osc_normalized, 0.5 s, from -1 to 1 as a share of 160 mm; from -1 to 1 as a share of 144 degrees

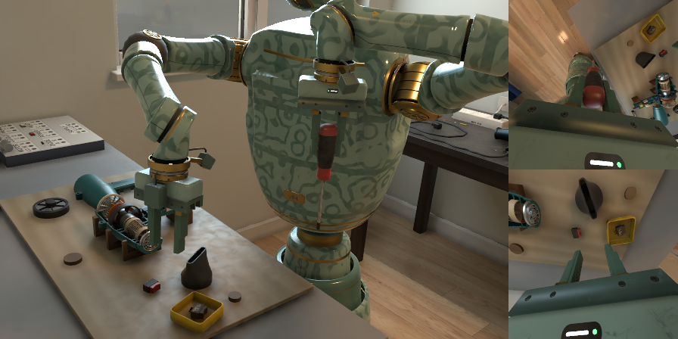R 573 -4 131, 9 2 -100, -13 99 1, 42. L 359 176 291, 0 0 -100, 50 -86 0, 29. Base. Camera 1124 563 586, -76 -53 -37, -59 81 4

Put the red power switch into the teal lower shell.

[-0.004, -0.242, -0.374, -0.003, 0.024, -0.033, 0.24, 0.000, 0.000, 0.000, 0.000, 0.000, 0.000, 0.98, 0.000, 0.000, 0.000]
